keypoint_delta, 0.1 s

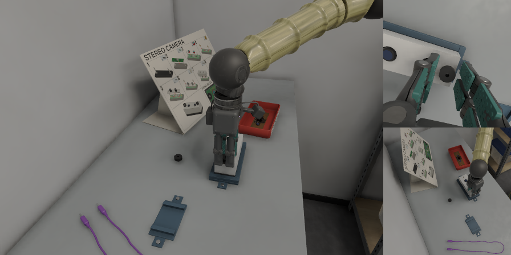R 69 418 518, -1 100 0, -28 0 -96, 35. Camera 498, -3 54 84, 100 5 0

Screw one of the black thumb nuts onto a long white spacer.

R500501500476500502524501499
